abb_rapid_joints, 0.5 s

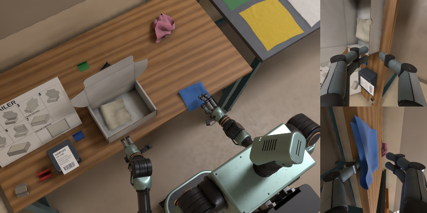R joints -24 -4 95 137 -10 -141, 481 -192 825, 97 10 -21, 21 -1 98, 52, tips 0 -35 146, 12 34 147, -12 33 147. L joints -16 36 138 26 -74 25, 450 271 976, 64 -13 -76, -77 -1 -64, 22, tips 0 20 145, 12 -19 146, -12 -19 146. Torso joints 761. Base. Camera 75 463 2476, 28 -25 -93, -56 -83 6
T_ROB_R: MoveAbsJ [-24.5,-3.8,94.9,137.3,-9.8,-141.1], vmax, fine, tool0;
T_ROB_R: g_MoveTo 51.5;
T_ROB_R: Set_thumb [0.0,-34.9,145.6];
T_ROB_R: Set_index [11.5,34.1,146.7];
T_ROB_R: Set_middle [-11.5,33.4,146.7];
T_ROB_L: MoveAbsJ [-15.9,35.6,137.8,26.2,-74.1,25.0], vmax, fine, tool0;
T_ROB_L: g_MoveTo 22.5;
T_ROB_L: Set_thumb [0.0,20.4,145.2];
T_ROB_L: Set_index [11.5,-19.1,146.2];
T_ROB_L: Set_middle [-11.5,-19.2,146.5];
Set_torso [761.3];
Set_base [0.0,0.0,0.0];

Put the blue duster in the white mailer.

T_ROB_R: MoveAbsJ [-24.3,-3.9,94.1,140.3,-10.4,-144.4], vmax, fine, tool0;
T_ROB_R: g_MoveTo 40.2;
T_ROB_R: Set_thumb [0.0,-28.7,145.6];
T_ROB_R: Set_index [11.5,27.9,146.7];
T_ROB_R: Set_middle [-11.5,27.2,146.7];
T_ROB_L: g_MoveTo 22.8;
T_ROB_L: Set_thumb [0.0,21.1,145.1];
T_ROB_L: Set_index [11.5,-19.2,146.1];
T_ROB_L: Set_middle [-11.5,-19.1,146.4];
